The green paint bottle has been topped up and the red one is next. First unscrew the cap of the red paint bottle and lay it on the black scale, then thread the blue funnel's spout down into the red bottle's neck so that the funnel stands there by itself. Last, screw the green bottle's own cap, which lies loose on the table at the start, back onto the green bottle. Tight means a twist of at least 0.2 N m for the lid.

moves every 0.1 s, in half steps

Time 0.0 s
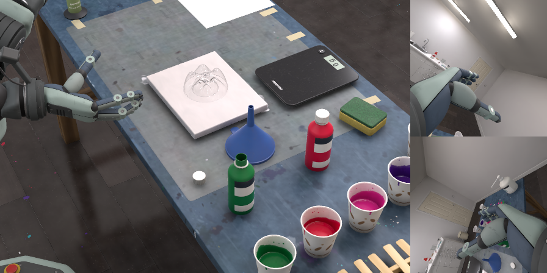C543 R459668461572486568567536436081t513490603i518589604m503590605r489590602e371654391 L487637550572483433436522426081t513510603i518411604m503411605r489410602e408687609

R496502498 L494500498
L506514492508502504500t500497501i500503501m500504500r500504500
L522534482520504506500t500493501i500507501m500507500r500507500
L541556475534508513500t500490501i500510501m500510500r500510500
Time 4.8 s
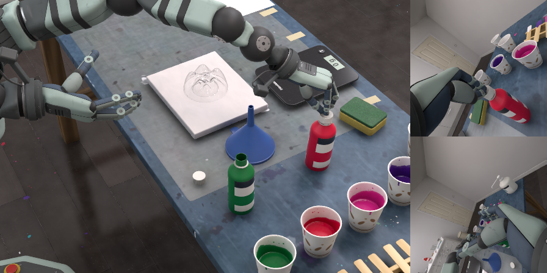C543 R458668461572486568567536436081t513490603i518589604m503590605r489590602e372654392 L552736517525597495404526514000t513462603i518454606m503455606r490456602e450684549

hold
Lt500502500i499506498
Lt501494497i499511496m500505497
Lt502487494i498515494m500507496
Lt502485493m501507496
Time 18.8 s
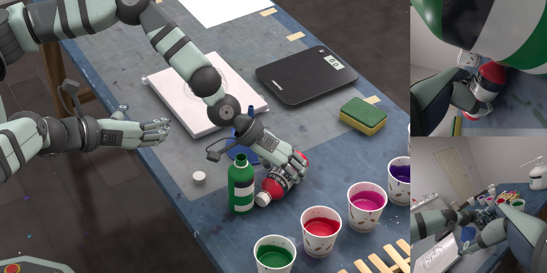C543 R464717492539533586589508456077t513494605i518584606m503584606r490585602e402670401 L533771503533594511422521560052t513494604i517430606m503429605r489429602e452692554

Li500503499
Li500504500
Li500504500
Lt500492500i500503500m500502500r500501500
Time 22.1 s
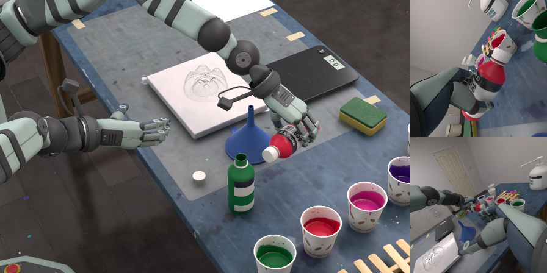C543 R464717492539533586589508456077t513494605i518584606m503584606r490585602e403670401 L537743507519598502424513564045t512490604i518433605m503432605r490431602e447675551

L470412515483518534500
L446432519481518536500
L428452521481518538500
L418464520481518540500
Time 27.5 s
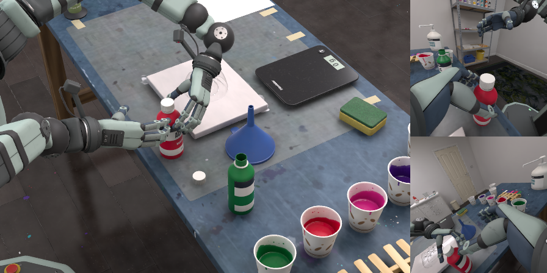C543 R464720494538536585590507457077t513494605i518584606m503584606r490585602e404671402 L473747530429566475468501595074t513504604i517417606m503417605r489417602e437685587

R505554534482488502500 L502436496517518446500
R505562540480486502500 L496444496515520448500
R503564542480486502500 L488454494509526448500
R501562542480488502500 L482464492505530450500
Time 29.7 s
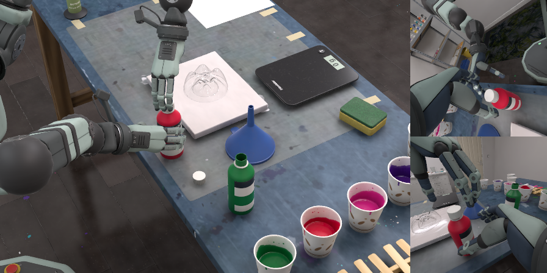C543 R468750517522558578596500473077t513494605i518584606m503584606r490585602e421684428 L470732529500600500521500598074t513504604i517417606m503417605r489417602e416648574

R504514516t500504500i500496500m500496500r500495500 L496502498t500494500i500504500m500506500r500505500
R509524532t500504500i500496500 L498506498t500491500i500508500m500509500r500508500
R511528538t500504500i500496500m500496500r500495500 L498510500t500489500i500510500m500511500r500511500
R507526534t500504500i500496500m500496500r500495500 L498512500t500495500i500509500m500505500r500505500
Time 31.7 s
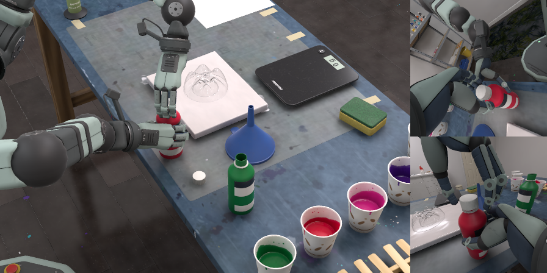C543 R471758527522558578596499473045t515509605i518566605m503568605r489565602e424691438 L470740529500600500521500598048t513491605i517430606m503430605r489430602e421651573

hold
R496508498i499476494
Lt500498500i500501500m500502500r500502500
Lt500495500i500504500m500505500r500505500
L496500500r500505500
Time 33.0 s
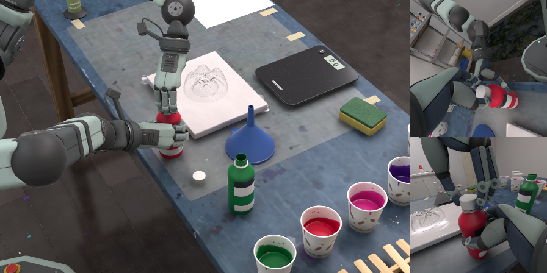C543 R471758527522559578596500473045t515509605i519566605m503568605r490565602e423691438 L470740529500600500521500598024t513480605i517444606m503444605r490445602e421651573

Rt499540487m501486497 Lt500495499i500504499m500501500r500506500
Lt501487496i500508497m500502498r500504500
Lt501480493i500513495m500504497
Lt501479493i500514495m501506497
Li499515495m501507498r500501500
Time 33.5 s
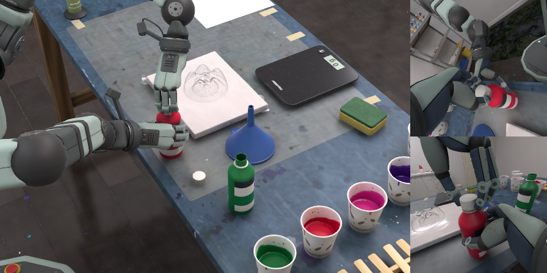C543 R471758527522559578596500473045t514509605i519566605m504568605r490565602e423691438 L470741529500600500520500598021t514478604i518444605m503444605r490450602e421651573

Li499515496
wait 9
Rt498540487 Lt502471488i499520493m500509497
L498500498500496500500t503465483i498524490m500511495
L498500498500474500500t503464482i498525489m500513495r500501500
L498498498500452500500m501513495r500502500
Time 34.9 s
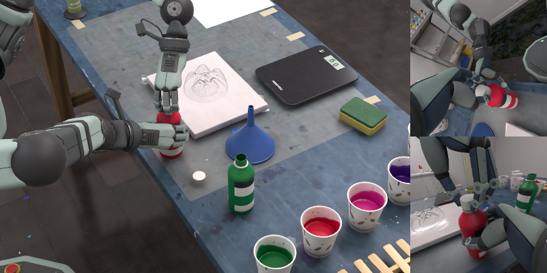C543 R472758527522559578596500473045t514509605i519566605m504568605r490565602e423691438 L470741529500600500513500599017t513476604i525449605m503444605r490450602e419651575

L496498498500442500500t505465483i492521491m501514495
L498498498500438498500
L500498498500438498500t512465483m502517493
L502500500500438498500t516464482i499520491
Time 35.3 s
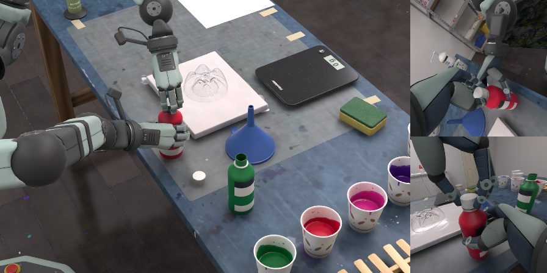C543 R472757527522559578596500473045t514510604i519567606m504568605r490566602e423691438 L470740528500600499470500596018t503476603i517449605m502442606r489450603e412648578

L504500500500436500500
L502498500502440500500t520463482i499518492r501503499
L502500500502462498500
L500500500502484498500t517462481i501521491r501504498
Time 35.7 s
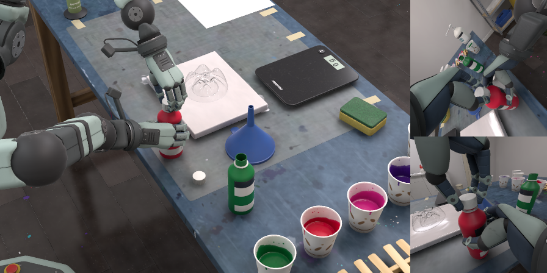C543 R471758527522559578596500473045t513510604i519567606m504568605r490566602e423691438 L470740528500600500437500578020t516478604i513445606m504445605r490452602e408645577

Lt506463481i504523490m500512495r500504498
Lt496467483i504525489
L496498500500492500500t490473487i504523491
L496498498500456502500t486480492i502519493m501507497r500499500e508496486
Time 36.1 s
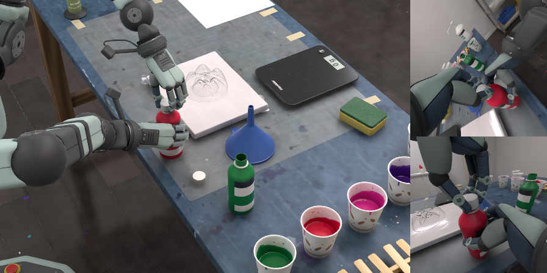C543 R471758527522559578596500473045t513509604i519566605m504568605r490566602e423691438 L471740529500600500434500575013t527472603i517445606m503448604r490456600e408645576

L496498496500420502500t484486495i500515495m501505498r500498501
L496500496500402500500t486483494i499516495
L498500496500400500500t491479492i499517494m501508497r500500501
L498500496500402500500t496478493i499515495
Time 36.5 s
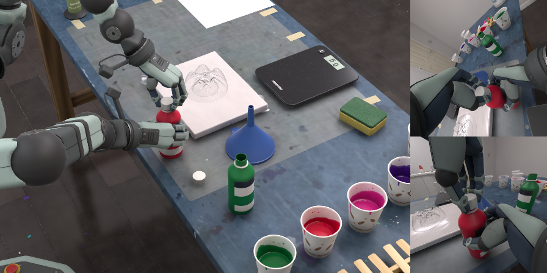C543 R471757527522558578596500473045t513509604i519566605m504568605r490566602e424691439 L470740528499600500402499520020t513478604i518447606m503444605r490454601e406637557

L498502496500400500500t500479493i499513495r500499500
L498502498498398500500
L498502500498396500500t503479493i499511496m500509496
R498508496t501540488 L498502500500396500500
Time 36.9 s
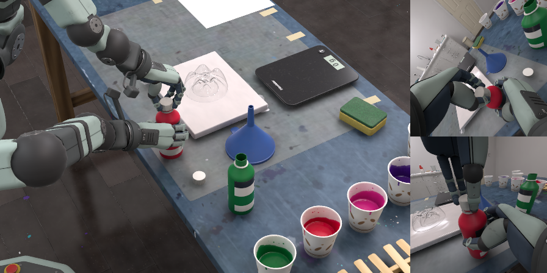C543 R471758527522558578596500473045t513509604i519566605m504568605r490566602e424691439 L471740528500600500414500449020t512478604i518447605m504444605r490453601e405637529

L496502500500394500500
L496502498500394500500t502482495i499510497m500508497r500501500
L496502498500394500500t501484495i499509497
L496502498498396500500t502482495i499510497
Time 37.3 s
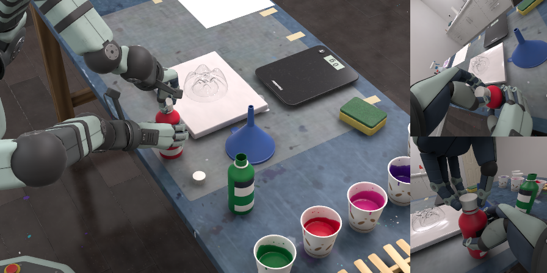C543 R471758527522559578596500473045t512509604i519565605m504568605r490566602e424691439 L471740529500600500475500403020t512478604i518447606m504444605r490454601e413644517

L496502498498398500500t502480494i499512496m500509497
L496502498500396500500
L496502498500396502500
L496502498498396500500
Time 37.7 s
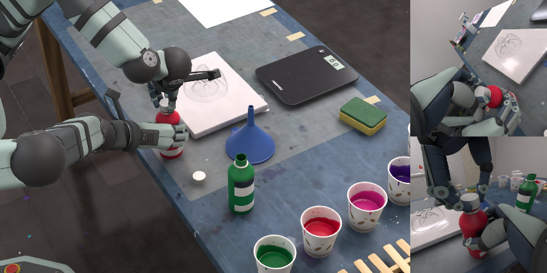C543 R471757527522559578596500473045t513509604i519565605m504568605r490566602e423691438 L471739529500600501549501413020t513478604i519447606m503444605r490454601e425653516

Rt502540488 L496502500498396500500
L494502500498396500500
L494504500498398500500
L492504500498398500500e550532591
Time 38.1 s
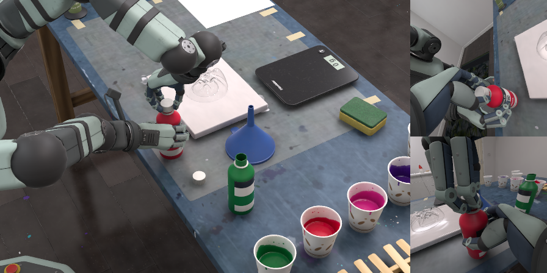C543 R472757526522559578596500473045t513509604i519566605m504567605r490565602e423690438 L471739529500600501596500471020t513478604i519447606m503444605r490454601e436660526

L492504500498398500500e540526627
L492500500498428500500e526522597
L492496500t501482495i498511496r500499500e511516532
L492496494500494500500t501480494i498512496
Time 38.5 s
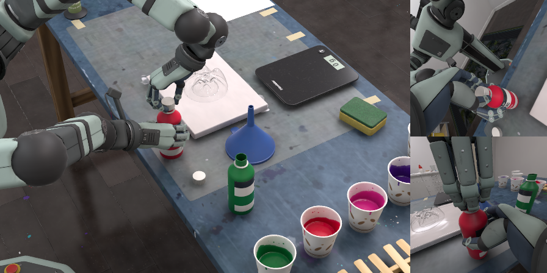C543 R472758527522559578596500473045t514509604i519566605m504567605r490565602e423691438 L471739530499600500598501521020t514478604i518447606m503444605r490454601e440662546

hold
Lr500501500
L494504500
R496500500500500500500
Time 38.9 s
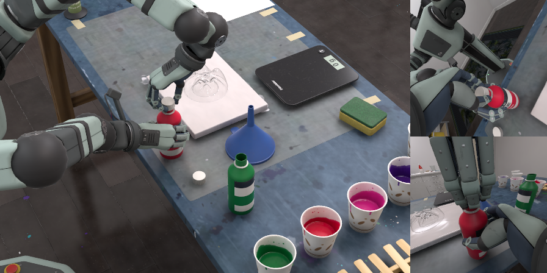C543 R472758527522559578596500473045t514509604i519566605m504567605r490565602e423691438 L471738529499600500598501521020t514478605i517446606m503444605r490454601e440662546

hold
hold
hold
R496500498
hold
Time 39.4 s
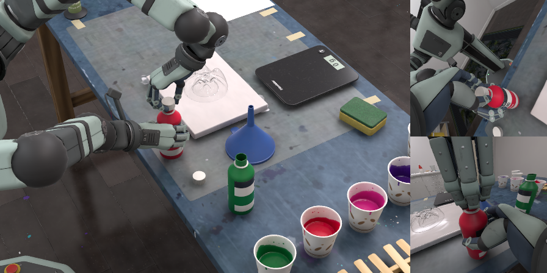C543 R472757527522559578596500473045t513509604i518566605m504567605r490565602e423690438 L471738529499600500598501521020t514478605i517446606m503444605r490454601e440662546

hold
Lt499480494r500499500
hold
Rt500523496i499487498m500492499r500497500 L492500498t498486496i500509497m501507497
Rt500502500i500499500m500499500r500499500 L494490498
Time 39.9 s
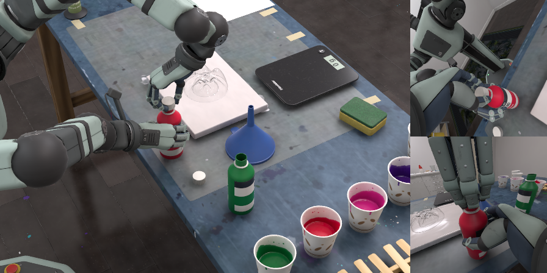C543 R472757527522559578596500473046t514509604i518566606m504568605r490566602e423690438 L471738529499600500598501521020t513478605i517447606m504444605r490454601e440661546

Rt500499500i500501500m500501500r500501500 L498474502500506500500
L508454508500518498500t500485496i500508498m500507498
Rt500501500i500501500m500501500r500501500 L516454512500534498500
Rt500501500i500501500m500501500r500502500 L522474518500554500500
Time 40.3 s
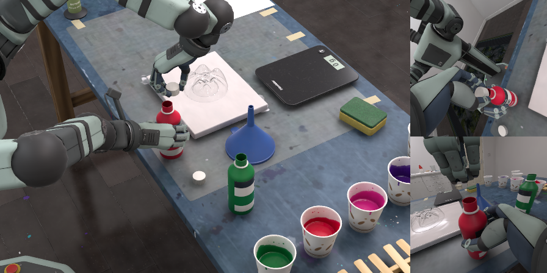C543 R472757526522559578596500473050t513506604i518568606m504569605r490567602e423690438 L474729531500600500600500503020t512479605i518447606m504444605r490453601e434656533

Rt500497500i500504500m500505500r500505500 L528496525500568500500t501485496
Rt500494500i500508500m500508500r500508500 L531506529500572500500t502485496
R494496492t499491500i499510500m500510500r500510500 L531508529500574500500t502484496i499508497
R486488478t499491500i499511500m500511500r500511500 L531506529500574498500t502482495i499509497m500508497r500501500
